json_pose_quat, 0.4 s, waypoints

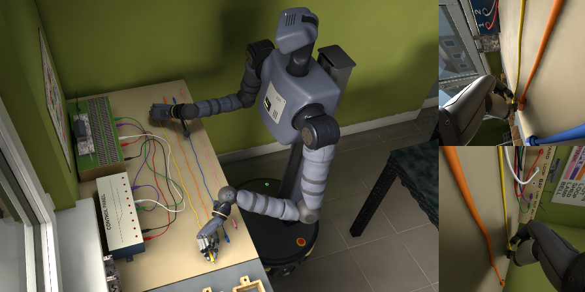R 466 -416 11, 0 -83 -56, 100 -3 5, 0, tips 14 36 124, 16 57 126, 6 43 71, -10 40 63, -21 39 57. L 495 342 11, 7 82 -57, -100 4 -6, 0, tips 13 -37 124, 16 -59 126, 7 -44 72, -10 -41 64, -21 -39 58. Base. Camera 798 962 1413, -29 -59 -76, -92 38 5
{"right": {"position": [0.466, -0.416, 0.011], "rotation": [0.341, 0.644, 0.606, -0.318], "gripper": 0.000, "thumb": [0.014, 0.036, 0.124], "index": [0.016, 0.057, 0.126], "middle": [0.006, 0.043, 0.071], "ring": [-0.010, 0.040, 0.063], "little": [-0.021, 0.039, 0.057]}, "left": {"position": [0.495, 0.342, 0.011], "rotation": [0.353, -0.624, 0.628, 0.302], "gripper": 0.000, "thumb": [0.013, -0.037, 0.124], "index": [0.016, -0.059, 0.126], "middle": [0.007, -0.044, 0.072], "ring": [-0.010, -0.041, 0.064], "little": [-0.021, -0.039, 0.058]}, "base": [0.000, 0.000, 0.000]}

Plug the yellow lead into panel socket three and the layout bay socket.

{"right": {"position": [0.466, -0.415, 0.013], "rotation": [0.338, 0.644, 0.608, -0.318], "thumb": [0.017, 0.050, 0.119], "index": [0.019, 0.040, 0.120], "middle": [0.006, 0.044, 0.067], "ring": [-0.010, 0.040, 0.059], "little": [-0.020, 0.039, 0.054]}, "left": {"position": [0.494, 0.342, 0.011], "rotation": [0.348, -0.625, 0.630, 0.302], "thumb": [0.016, -0.052, 0.119], "index": [0.019, -0.041, 0.119], "middle": [0.007, -0.044, 0.068], "ring": [-0.010, -0.040, 0.060], "little": [-0.020, -0.040, 0.055]}}
